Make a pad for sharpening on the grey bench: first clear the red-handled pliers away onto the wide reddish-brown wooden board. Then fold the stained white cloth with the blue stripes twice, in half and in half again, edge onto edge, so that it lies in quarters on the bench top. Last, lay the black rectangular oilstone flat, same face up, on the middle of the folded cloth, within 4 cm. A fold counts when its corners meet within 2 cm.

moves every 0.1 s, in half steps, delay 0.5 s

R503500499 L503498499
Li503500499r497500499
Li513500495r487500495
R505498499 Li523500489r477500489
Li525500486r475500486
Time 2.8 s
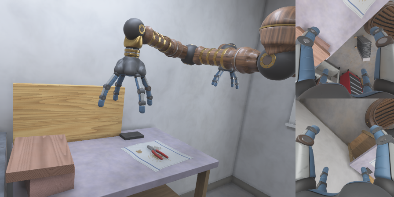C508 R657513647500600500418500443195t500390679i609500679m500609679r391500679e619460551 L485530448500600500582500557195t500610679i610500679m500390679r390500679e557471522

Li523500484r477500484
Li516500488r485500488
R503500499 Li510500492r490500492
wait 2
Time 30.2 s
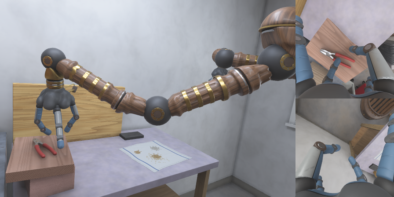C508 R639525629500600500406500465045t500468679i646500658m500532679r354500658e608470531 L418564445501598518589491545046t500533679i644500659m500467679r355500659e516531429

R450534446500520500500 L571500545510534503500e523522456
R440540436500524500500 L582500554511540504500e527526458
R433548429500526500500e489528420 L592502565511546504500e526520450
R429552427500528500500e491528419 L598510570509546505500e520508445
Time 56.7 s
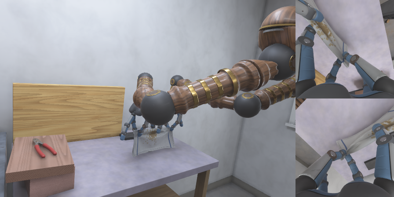C508 R547579542499600500426499567000t500494680i616500677m500512679r376500674e615522465 L501579504499600501574501433000t500502680i617500677m500484679r384500677e514522402

R476536534 L474536533e494512534
R473538535 L472540537e495514536
R473536535 L473536535e495510536
R473530535 L473530535e494508538
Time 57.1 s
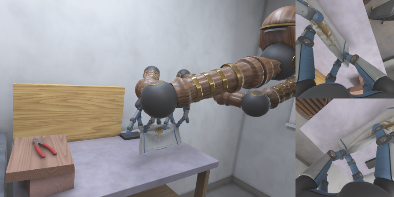C508 R553571535499600500426499567000t500494680i616500677m500512679r376500674e617518454 L507572497499600500574501433000t500502680i617500677m500484679r384500677e513514394

R470524536 L470524536e492504542
R468524539 L468524539
R468528539 L468528539
R472532537 L472532537
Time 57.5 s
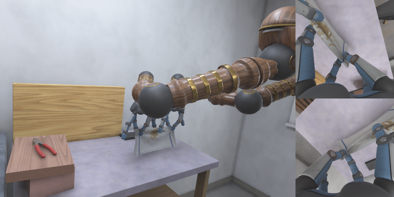C508 R548579541501600500426501567000t500494680i616500677m500512679r376500674e614517461 L501579503500600500574499433000t500502680i617500677m500484679r384500677e512516400

R474534533 L474534533
R475536532 L475536532
R475538532 L475536532e506522545
R475538532 L475538532
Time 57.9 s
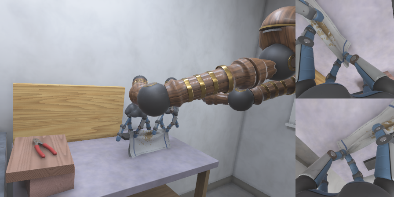C508 R540586551501600500426501567000t500494680i616500677m500512679r376500674e611517473 L493586513501600499574499433000t500502680i617500677m500484679r384500677e511517409

R475538532 L477540533
R477538533 L475536532
R480532527 L480530527
R483524522 L483524522
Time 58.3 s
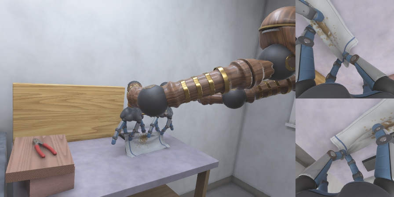C508 R533595559501600500426501567000t500494680i616500677m500512679r376500674e609517486 L486595521501600499574499433000t500502680i617500677m500484679r384500677e511519419

R486518517 L487518515
R492514514 L490514513
R498508508 L495508509
hold
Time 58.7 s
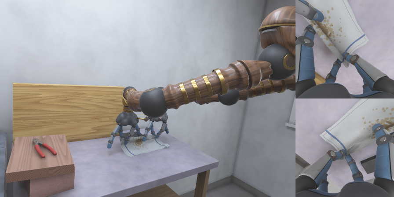C508 R528603566501600500426501567000t500494680i616500677m500512679r376500674e609516502 L481603527501600499574499433000t500502680i617500677m500484679r384500677e512523428

hold
hold
L503498499
hold
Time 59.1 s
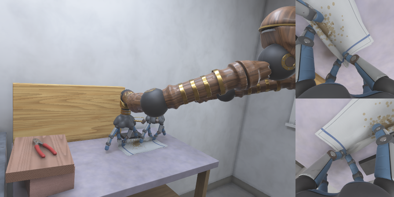C508 R523609571501600500426501567000t500494680i616500677m500512679r376500674e611514517 L477609532500600500574499433000t500502680i617500677m500484679r384500677e513524434

hold
hold
R510496499
R511494497
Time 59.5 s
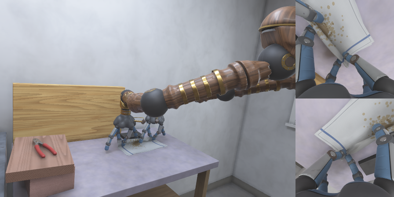C508 R523609571500600500426500567000t500494680i616500677m500512679r376500674e611513518 L477609532500600500574500433000t500502680i617500677m500484679r384500677e513524435

hold
hold
hold
hold
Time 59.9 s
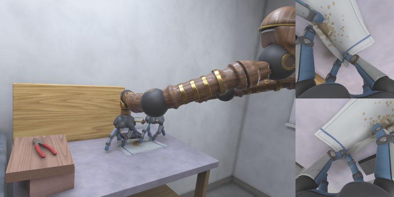C508 R523609571500600500426500567000t500494680i616500677m500512679r376500674e611513518 L477609533500600500574500433000t500502680i617500677m500484679r384500677e513524435

Rt500528479i503500499m500459468r496500498 Lt500472480i502500498m500540469r497500499
Rt500511489i514500492m500478483r487500491 Lt500490491i514500492m500523484r486500493
Rt500491498i517500491m500501496r481500486 Lt500511498i517500490m500501496r479500487
Rt500482502i527500482m500511500r486500489 Lt500520500i522500486m500493500r476500484
Rt500483501i518500487m500514502r491500493 Lt500520500i518500487m500490501r482500487
Rt500489501i512500490r493500494 Lr488500491
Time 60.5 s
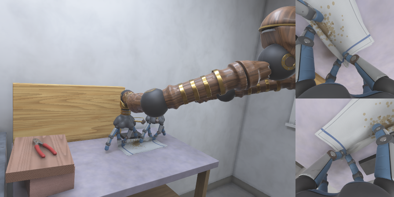C508 R523609571500600500426500567000t500494680i616500677m500512679r376500674e611514517 L477609533500600500574500433000t500502680i617500677m500484679r384500677e513524435

Rt500498499m500505501 Lt500504500i507500494m500496501
Rt500501500
R511484497t500502500m500499500 L497496505
R516460496 L488496516t500499500
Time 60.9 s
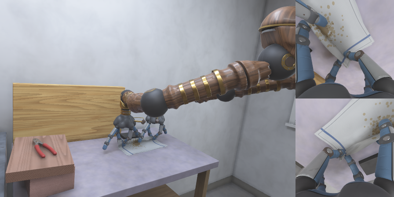C508 R523609571500600500426500567006t500486678i634500668m500512676r361500663e611514517 L477609533500600500574500433005t500511678i632500668m500486676r366500666e513524435

R526444494500496500500 L483496525
R542442494500488500500 L482494527e498484547
R557446494501480498500 L483492525t500505500m500495500
R572450495501472498500 L488482521499496502500t500510500m500490500
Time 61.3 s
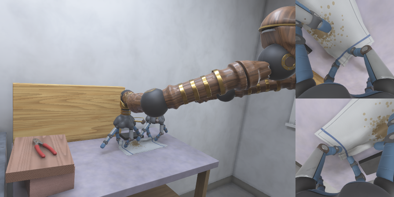C508 R523609571500600500426500567028t500476679i645500658m500524679r354500658e611514517 L477609533500600500574500433027t500524679i645500658m500477679r354500657e513524435

R584454495501466498500e508520442 L494474515500492500500t500515500m500485500
R594460494499460497500e515524446 L502462508502486501500t500517500m500482500
R600460491499452497500e518530453 L512450503502482501500t500518500m500481500
R604466488500442496500e523540460 L523454500502474501500t500515500m500484500
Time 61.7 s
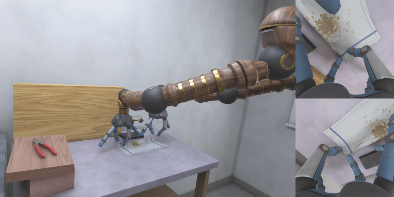C508 R528598570499600500423500564026t500477679i645500658m500523679r354500658e609516502 L473609537500600500574500433026t500523679i646500658m500477679r354500657e513522442

R602472487500434496500e527544469 L532466497500466500500m500489500
R602478487500430496500e532550477 L542480499500458500500
R601480485499428497500e535554483 L551490499502448501500
R586484487499440497500e527536485 L558496496502444501500
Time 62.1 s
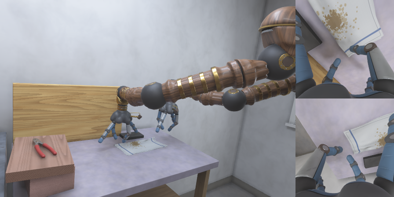C508 R545588568499600500409499542026t500477679i645500658m500523679r354500658e611521485 L471604541500600500578500438054t500538679i646500658m500464679r354500657e513519446

R563488490499456497500e509508484 L562496497503442499500
R538494494499474497500e495490488 L562500497503442499500
R518498497499488497500e490484494 L560502496500444500500
Re490484501 L557500498501446498500
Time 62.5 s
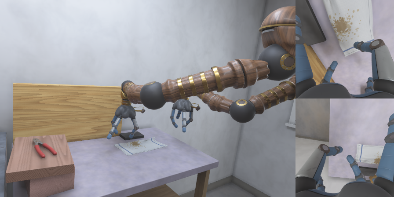C508 R567581565499600501400499494026t500477679i645500658m500523679r354500658e618532475 L477596541500600501592500460084t500552679i646500658m500448679r354500657e512519442

R504500500499500497500 L553500500503448499500
L547504502500456500500
R504498500 L544506504500468500500
L540510507500474500500e512518507
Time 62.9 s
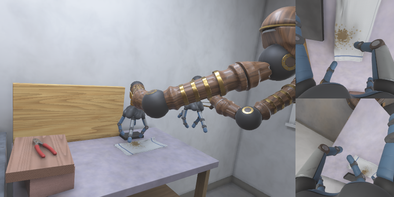C508 R581579562498600500408499460026t500477679i645500658m500523679r354500658e622537470 L490596540499600502600501504085t500552679i646500658m500447679r354500657e515527437

L536516509502478501500
L532516509501480498500
L527514509501484498500
L518508506500490500500
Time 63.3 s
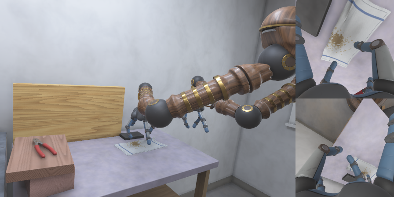C508 R582579562500600500409500459026t500477679i645500658m500523679r354500658e621535469 L501596540498600503591501542086t500552679i646500658m500447679r354500657e519535435

L512502503500496500500
hold
hold
L503498499
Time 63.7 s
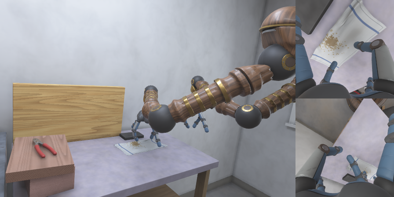C508 R582579562500600500409500459026t500477679i645500658m500523679r354500658e621535469 L509600542498600503581500558086t500552679i646500658m500447679r354500657e522540436

hold
hold
R500500500
hold
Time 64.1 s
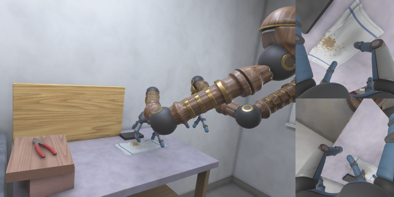C508 R582579562500600500409500459026t500477679i645500658m500523679r354500658e621535469 L511601543498600503578500562086t500552679i646500658m500447679r354500657e524541437

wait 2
L496514495500502500500
L492530491500506500500
L493534492502506501500e503504495
L494530494
L498526496
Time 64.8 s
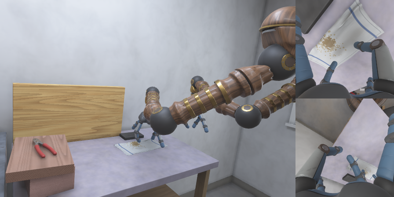C508 R581579563500600500409500459026t500477679i645500658m500523679r354500658e621535469 L511601543498600503578500562086t500552679i646500658m500447679r354500657e524541437

L504522498499502502500
L504512500
L502502501500500500500t500497500m500502500
L503502499t500495500m500504500
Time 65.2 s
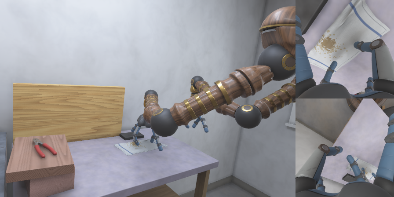C508 R581579563500600500409500459026t500477679i645500658m500523679r354500658e621535469 L509607541498600503580500560086t500552679i646500657m500447679r354500657e525542436

R502500501 L503504499
Lt500495500m500504500
Lt500496500m500504500
Lt500496500m500504500
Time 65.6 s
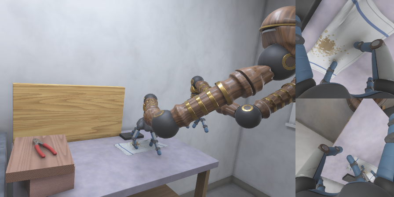C508 R581579562500600500409500459026t500477679i645500658m500523679r354500658e621535469 L509612541497600503581500559085t500552679i646500658m500447679r354500657e526544435

Lt500496500m500504500
Lt500496500
Lt500496501m500504501
Lt500496501
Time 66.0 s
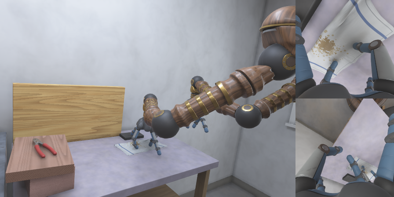C508 R581579563500600500409500459026t500477679i645500658m500523679r354500658e621535470 L509612541497600503581500559079t500548679i646500658m500449678r354500657e526544436

Lt500496501m500504501
Lt500495500m500505500
Lt500494500m500505500
Lt500494500m500505500
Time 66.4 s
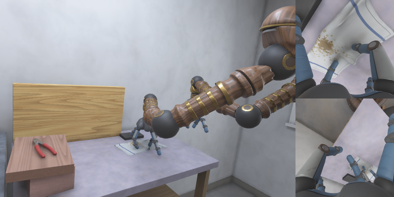C508 R581579563500600500409500459026t500477679i645500658m500523679r354500658e621535470 L509612541498600503581500559070t500543678i646500658m500453678r354500657e526544436

Lt500495500m500504500
Lt500495500m500504500
Lt500495500m500504500
Lt500496500m500504500
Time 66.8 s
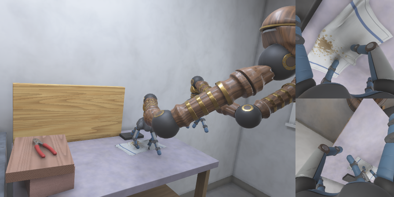C508 R581579563500600500409500459026t500477679i645500658m500523679r354500658e621535470 L509611541498600504581500559061t500538679i646500658m500457679r354500657e526544435

Lt500496500
Lt500496501m500503501
Lt500496501m500503501
Lt500496501m500503501
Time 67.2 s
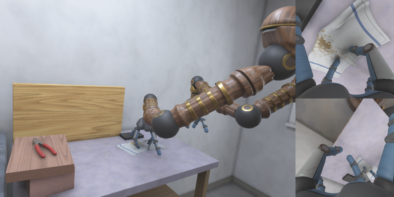C508 R581579563500600500409500459026t500477679i645500658m500523679r354500658e621535470 L509612541498600504581500559050t500532679i646500658m500462678r354500657e526544435

Lt500495500m500504500
Lt500495500m500505500
Lt500495500
Lt500496500m500504500
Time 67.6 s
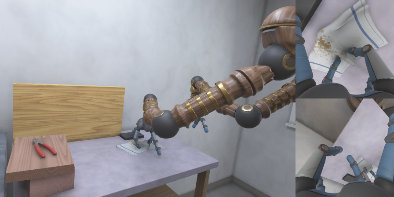C508 R581579563500600500409500459026t500477679i645500658m500523679r354500658e621535470 L509612541498600504581500559039t500525678i646500658m500466678r354500657e526544435

Lt500496500m500504500
Lt500496501m500504501
Lt500497501m500503501
Lt500497501m500504501
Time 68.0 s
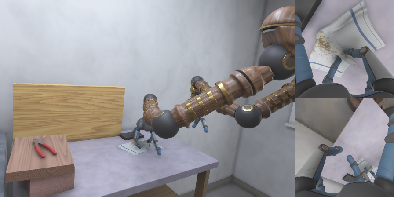C508 R581579563500600500409500459026t500477679i645500658m500523679r354500658e621535470 L509612541498600503581500559028t500519678i646500658m500471678r354500657e526544436

Lt500496500m500504500
Lt500496500m500505500
Lt500496500m500505500
Lt500496501
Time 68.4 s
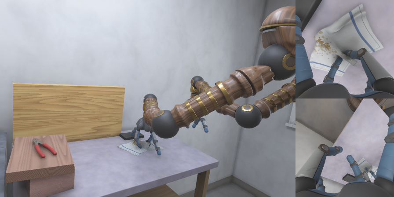C508 R581579563500600500409500459026t500477679i645500658m500523679r354500658e621535470 L509612541498600503581500559017t500513678i646500658m500476678r354500657e526544436

Lt500496502m500504501
Lm500504500
Lt500502499m500506499
Lt500492495i499500501m500513493r502500501
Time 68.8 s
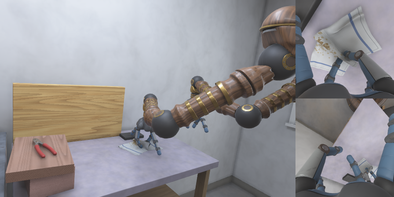C508 R581579563500600500409500459026t500477679i645500658m500523679r354500658e621535470 L509612541497600503581500559006t500507678i646500658m500481678r354500657e526544436

Lt500479487i495500504m500528481r505500505
Lt500467479i492500506m500540468r508500506
R503498499 Lt500465477i492500506m500544465r508500506
Li492500506m500545464r508500506
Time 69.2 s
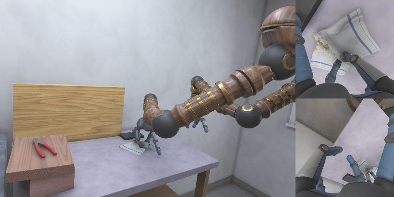C508 R581579563500600500409500459026t500477679i645500658m500523679r354500658e621535470 L509611541497600503581500559001t500503681i646500658m500483680r354500657e526544436

Li492500506r508500506
Lt500467477i492500505r508500505
Li492500505r508500505
L501504498i492500505r508500505
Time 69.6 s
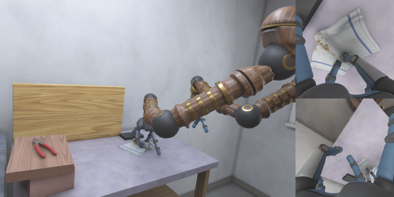C508 R581579563500600500409500459026t500477679i645500658m500523679r354500658e621535470 L509611541497600503581500559000t500503680i643500660m500483680r357500660e526544436

L501502498i493500504r508500505
L501490498i493500504r509500505
L504476498i493500504r508500504
L504466498i494500503r506500503
